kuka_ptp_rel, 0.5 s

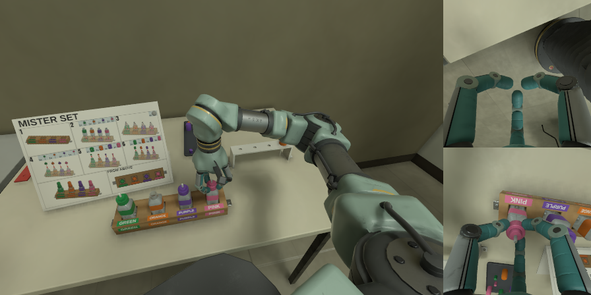R joints 73 45 -67 118 -144 133 152, 434 -212 114, 0 0 -100, 65 76 0, 25, tips 0 -22 146, 17 7 146, -15 15 146. L joints 94 59 -76 122 -126 130 -84, 398 288 206, 0 0 -100, -19 -98 0, 15, tips 0 16 132, 14 -8 132, -14 -8 132. Torso joints 286. Base. Camera 98 -43 571, 66 -40 -64, -52 -86 0

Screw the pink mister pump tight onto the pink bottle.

R: PTP_REL {A1 0.04, A2 -0.02, A3 -0.04, A4 0.01, A5 0.02, A6 -0.01, A7 0.05}
R: GRIP(42.5)
R: SET_thumb({thumb_x 0.0, thumb_y -18.1, thumb_z 4.0})
R: SET_index({index_x 23.3, index_y 4.6, index_z 4.4})
R: SET_middle({middle_x -14.8, middle_y 22.0, middle_z 5.1})
L: GRIP(15.7)
